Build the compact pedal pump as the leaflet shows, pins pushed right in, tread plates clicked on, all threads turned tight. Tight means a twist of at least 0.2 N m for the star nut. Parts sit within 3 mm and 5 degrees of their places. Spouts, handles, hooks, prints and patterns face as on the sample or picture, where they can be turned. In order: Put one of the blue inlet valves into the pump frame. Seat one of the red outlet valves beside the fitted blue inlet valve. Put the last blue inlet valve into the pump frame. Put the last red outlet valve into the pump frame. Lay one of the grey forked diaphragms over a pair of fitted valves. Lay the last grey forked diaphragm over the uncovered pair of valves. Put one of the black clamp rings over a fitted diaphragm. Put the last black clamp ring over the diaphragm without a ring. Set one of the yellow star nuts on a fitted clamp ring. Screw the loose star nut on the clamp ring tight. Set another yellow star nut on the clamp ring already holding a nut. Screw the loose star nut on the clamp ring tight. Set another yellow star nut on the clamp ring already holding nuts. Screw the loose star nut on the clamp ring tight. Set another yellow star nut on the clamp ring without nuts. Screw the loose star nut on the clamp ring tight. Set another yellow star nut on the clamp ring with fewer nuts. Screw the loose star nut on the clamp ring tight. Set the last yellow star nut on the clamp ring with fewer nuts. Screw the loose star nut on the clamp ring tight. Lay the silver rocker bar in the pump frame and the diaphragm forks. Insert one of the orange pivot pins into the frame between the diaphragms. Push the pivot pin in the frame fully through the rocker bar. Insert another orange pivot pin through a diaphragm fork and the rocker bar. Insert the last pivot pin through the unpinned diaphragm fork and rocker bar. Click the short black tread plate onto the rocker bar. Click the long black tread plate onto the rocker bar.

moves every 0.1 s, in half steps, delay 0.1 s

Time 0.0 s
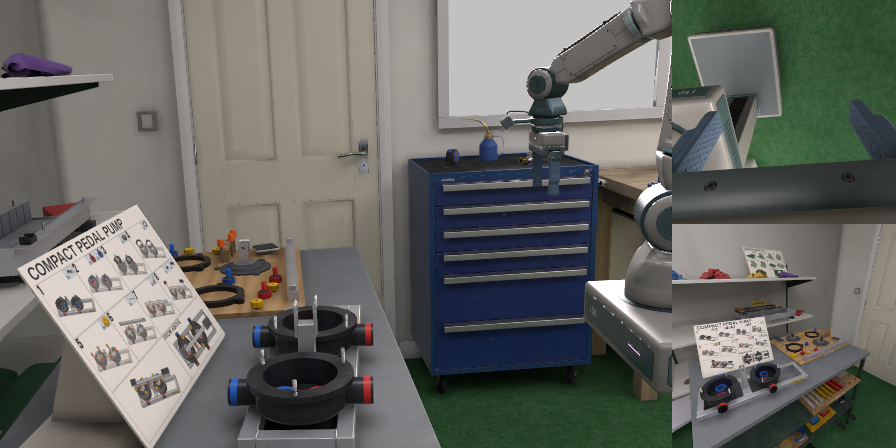C513 R617569637500600499500501600110e667476574

hold
B500500498
B500500492
B500500482
B500500472
B500500463
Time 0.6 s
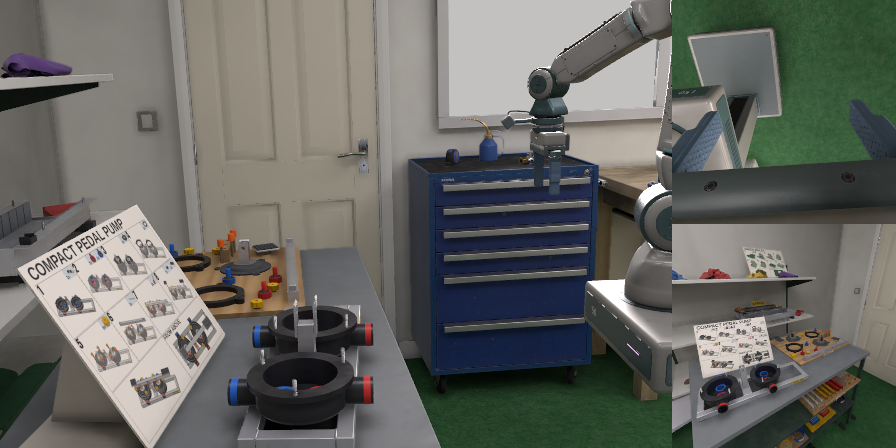C513 R619569638500600499503501600110e667476574

R502500501 B500500455
B500500448
B500500441
B500500435
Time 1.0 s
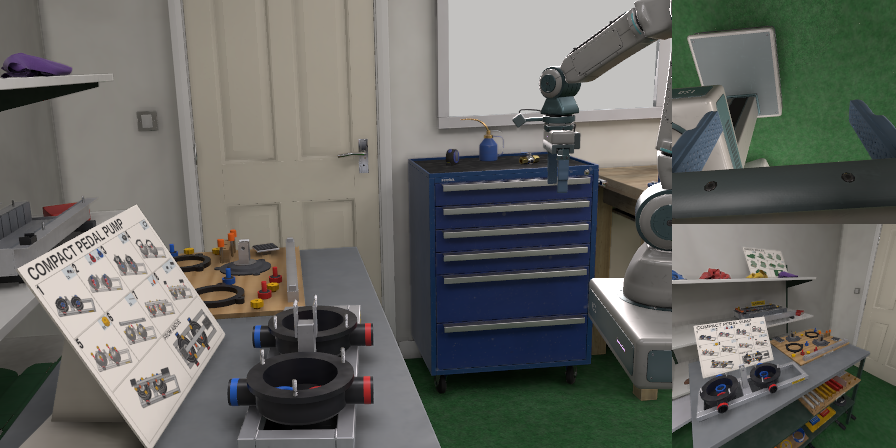C513 R629569645500600499516501599110e668476574

B500500428
B500500423
B500500419
B500500416
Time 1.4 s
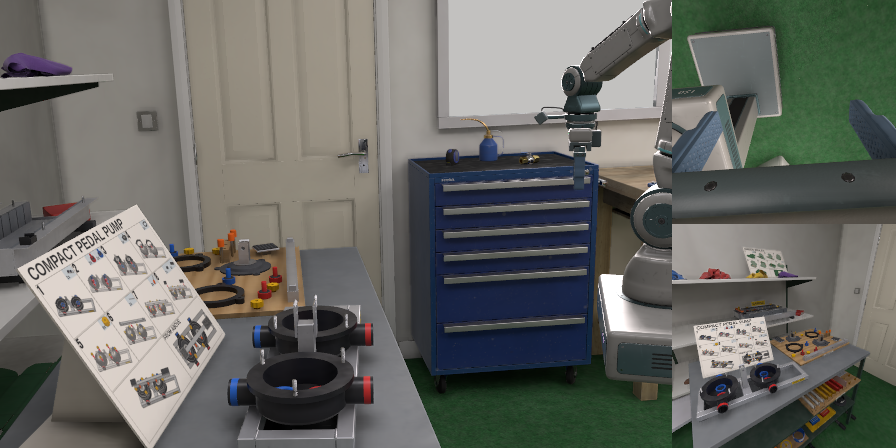C513 R645569651500600499536501593110e669476575

B500500414
B500500412
B500500411
B500500412
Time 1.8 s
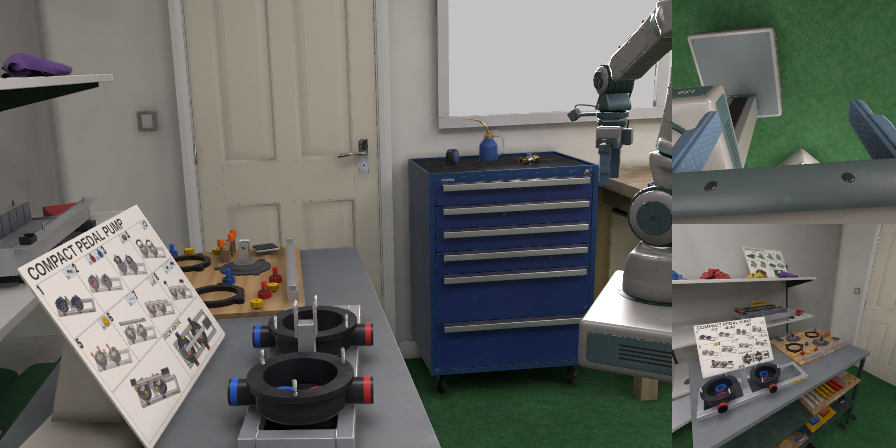C513 R665569655499600499557501582110e670476575

B500500413
B500500416
B500500419
B500500424
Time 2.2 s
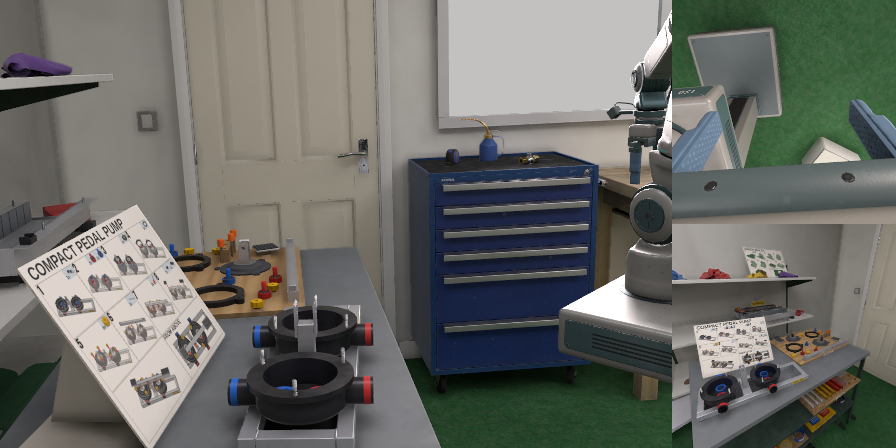C513 R686569654499600499575501566110e671476575

B500500429
B500500435
B500500442
B500500450
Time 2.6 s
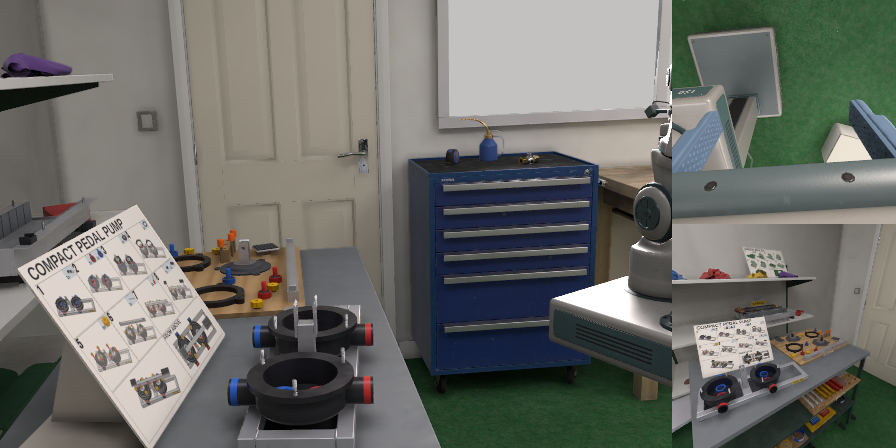C513 R702569649499600500587501549110e672476575

B500500457
B500500465
B500500474
B500500484
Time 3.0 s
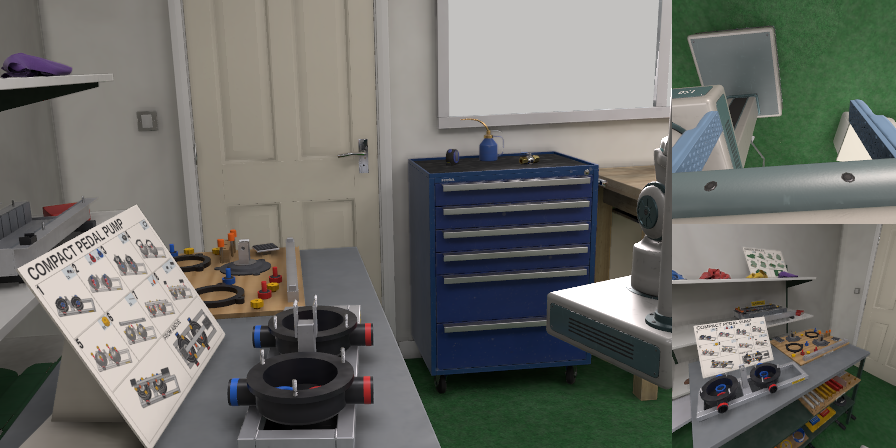C513 R711569645499600500592501539110e672476575

R499500502 B500500493
B505500498
B516500500
R499500502 B530500500
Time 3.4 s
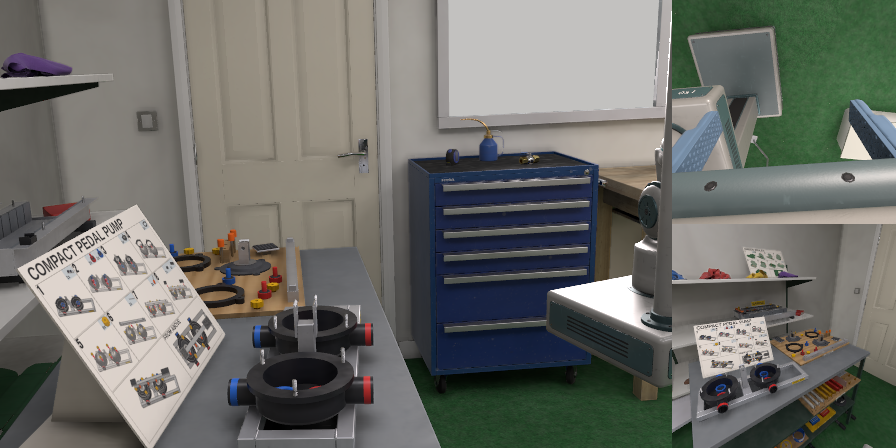C513 R712569645499600500593501537110e671476577

B543500500
B554500500
B561500500
B565500499
